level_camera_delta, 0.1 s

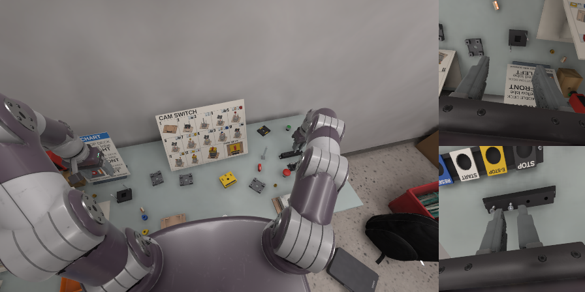R 405 817 554, 0 100 0, -97 0 -23, 20. L -426 613 305, 0 100 1, -98 0 -18, 64. Base. Camera 891, 0 82 57, 100 0 0

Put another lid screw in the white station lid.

R502516499500500500500 L500500500500500500500 B500500500
